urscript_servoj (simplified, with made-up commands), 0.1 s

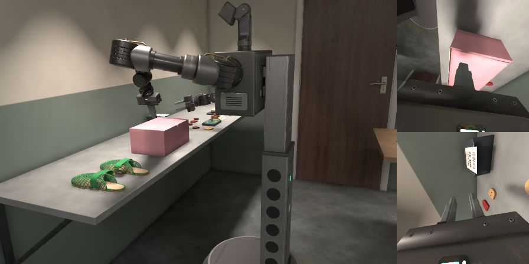R joints 60 67 -93 81 20 -2 -9, 686 -518 156, 96 19 -22, -21 -9 -97, 30. L joints 106 31 -104 113 -57 13 87, 487 105 221, 0 -37 -93, 100 1 -1, 0. Torso joints 772. Base. Camera -358 1444 522, 40 -88 -24, -91 -40 -3
right: servoj([1.0430, 1.1776, -1.6256, 1.4138, 0.3454, -0.0388, -0.1567])
right: rq_move(185)
left: servoj([1.8502, 0.5401, -1.8236, 1.9750, -0.9948, 0.2225, 1.5134])
left: rq_move(255)
set_torso([0.772])
set_base([0.000, 0.000, 0.0000])

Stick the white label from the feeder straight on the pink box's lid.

right: servoj([0.9458, 1.1550, -1.5889, 1.3130, 0.4981, -0.0128, -0.0966])
